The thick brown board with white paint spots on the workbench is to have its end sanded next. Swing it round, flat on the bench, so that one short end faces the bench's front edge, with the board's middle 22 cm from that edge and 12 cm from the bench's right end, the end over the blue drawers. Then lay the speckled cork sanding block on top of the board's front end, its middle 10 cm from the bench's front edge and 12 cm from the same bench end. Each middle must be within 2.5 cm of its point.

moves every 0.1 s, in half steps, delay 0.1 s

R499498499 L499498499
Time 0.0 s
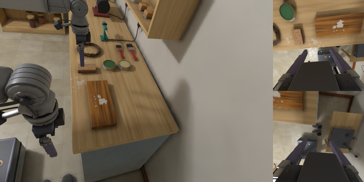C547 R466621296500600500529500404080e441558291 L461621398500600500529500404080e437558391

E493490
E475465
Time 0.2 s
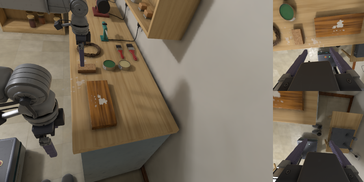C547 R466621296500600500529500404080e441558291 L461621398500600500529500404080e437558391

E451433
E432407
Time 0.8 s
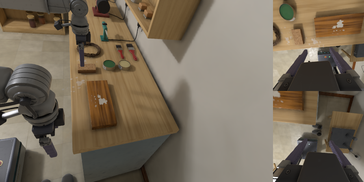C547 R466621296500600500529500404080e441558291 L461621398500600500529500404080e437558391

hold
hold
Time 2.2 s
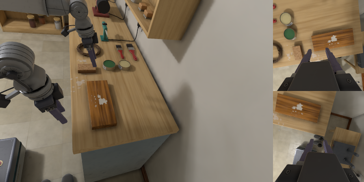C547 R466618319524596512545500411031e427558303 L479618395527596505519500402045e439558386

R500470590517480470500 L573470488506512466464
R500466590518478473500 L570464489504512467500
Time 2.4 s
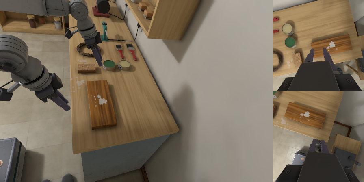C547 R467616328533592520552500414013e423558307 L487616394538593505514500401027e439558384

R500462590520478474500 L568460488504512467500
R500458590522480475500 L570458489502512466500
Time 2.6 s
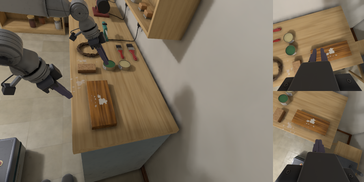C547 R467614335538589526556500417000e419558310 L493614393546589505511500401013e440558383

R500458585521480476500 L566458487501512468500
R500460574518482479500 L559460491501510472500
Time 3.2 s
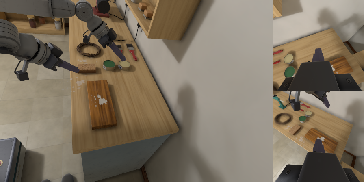C547 R467602360550571551571500430000e414558317 L513602390571571500500500400000e444558384

L503492499
hold
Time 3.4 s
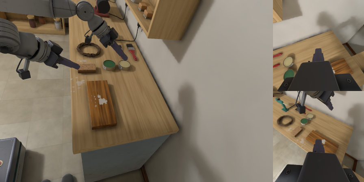C547 R467601363550568553573500431000e414558318 L514601389573568498498500400000e444558384

L498496499
hold
hold
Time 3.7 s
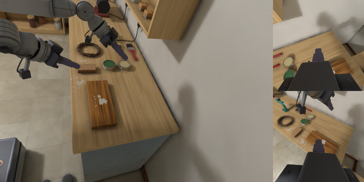C547 R467601363550568553573500431000e414558318 L514601389573568498498500400000e444558384

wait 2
L497496497
hold
L498496499
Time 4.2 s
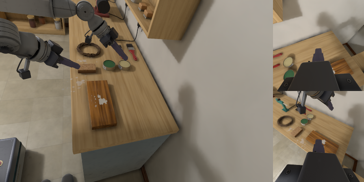C547 R467601363550568553573500431000e414558318 L514601389573568498498500400000e444558384

hold
hold
R498498499 L498498499
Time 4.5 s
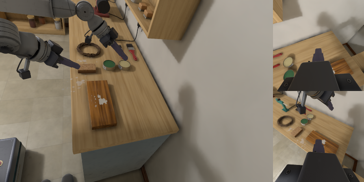C547 R467601363550568553573500431000e414558318 L514601389573568498498500400000e444558384

R498506499e498510499 L498506499e498510499
R498518499e498522499 L498518499e498522499
R498530499501500498500e498534499 L498530499e498534499
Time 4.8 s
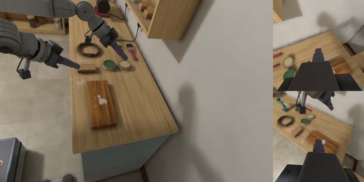C547 R467601363550569553573500431000e414558318 L514601389573568498498500400000e444558384

R498540499e500540500 L498540499e500540500
R498550499e501546503 L498548499e503546499
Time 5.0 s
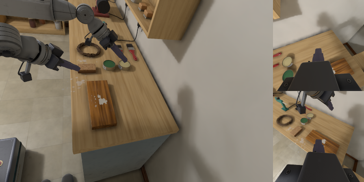C547 R467605363550568553573500431000e414562318 L514605389573568498498500400000e444562384

R498558499e507548505 L498556499e507548499
R498556499e505546504 L498554499e507546499
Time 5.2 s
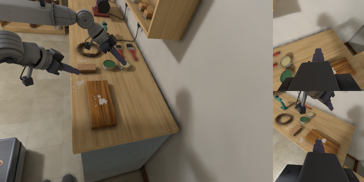C547 R467608363550568553573500431000e414567318 L514608389573568498498500400000e444567384

R500554500e503546503 L498554499e504546500
R498552499e502546501 L498550499500500496500e503546499
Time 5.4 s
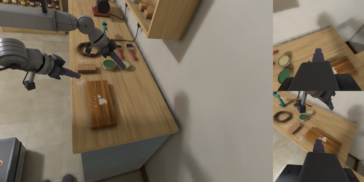C547 R467615363549569552573500431000e414572318 L514615389572569499498500400000e445572384

R498550499e502546501 L498548499e500546500
R498552499e502546501 L498552499e503546499
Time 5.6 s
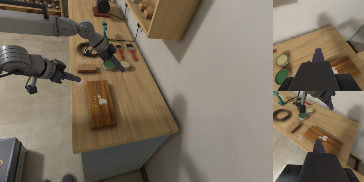C547 R467619363549570552573500431000e414577318 L514619389572570499498500400000e445577384

R498552499e502546501 L498552499e503546499
R498552499e502546501 L500550500e503546499
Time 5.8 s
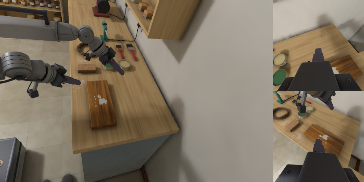C547 R467624363549569552573500431000e414582318 L514624389572569499498500400000e445582384

R498548499e502546501 L498548499e500546500
R500552500e502546501 L498550499e503546499
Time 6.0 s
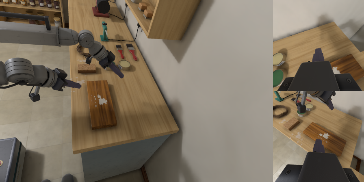C547 R467630363549570552573500431000e414587318 L514630389572569499498500400000e445587384

R500552500e504546502 L498552499e503546499
R498552499e502546501 L500552500e503546499
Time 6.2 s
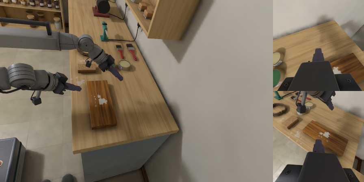C547 R467635363549569552573500431000e414592318 L514635389572569499498500400000e445592384

R498550499e500546500 L498548499e500546500
R498550499e502546501 L498550499e500546500
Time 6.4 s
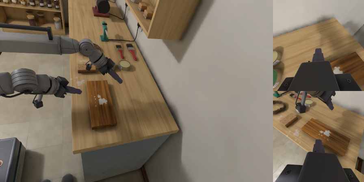C547 R467640363549570552573500431000e414597318 L514640389572569499498500400000e445597384

R498550499e502546501 L498550499e500546500
R498546499e501546498 L500546500e500546500
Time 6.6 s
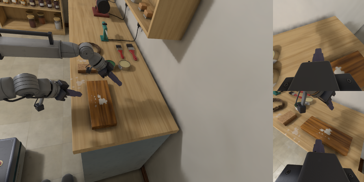C547 R467645363549569552573500431000e414602318 L514645389572569498498500400000e445602384

R498538499e497546497 L498538499e494546499
R498528499e497536497 L498528499e494536499
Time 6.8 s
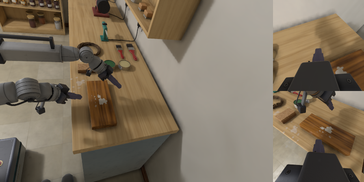C547 R467649363549569553573500431000e414607318 L514649389572569498498500400000e445607384

R498514499e501518498 L498514499e498518499
hold
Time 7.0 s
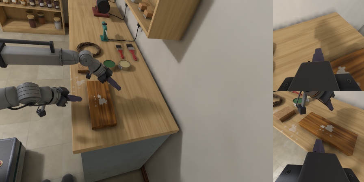C547 R467654363550568553573500431000e414611318 L514654389573568498498500400000e444611384

hold
R502506501496500505500 L496504498500500504500
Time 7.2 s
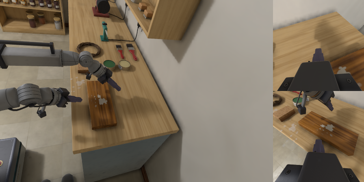C547 R467654363550568553573500431000e414612317 L514654389573568498498500400000e444612384

R504518500490500509500 L493516497502500512500
R508526501486500513500 L491526496501500518500
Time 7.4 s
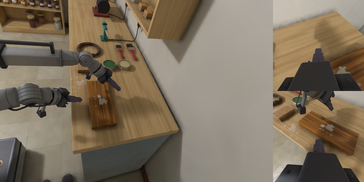C547 R467655363550569553573500431000e414611318 L514655389573569499498500400000e444611384

R508530501485500515500 L491530496501500522500
R510532502481500518500 L489532495500500526500
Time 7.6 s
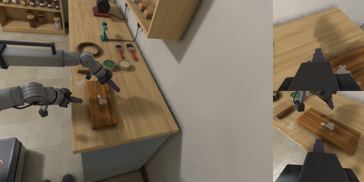C547 R468658363547573549573500431000e417611320 L513657389568573499498500400000e446611383

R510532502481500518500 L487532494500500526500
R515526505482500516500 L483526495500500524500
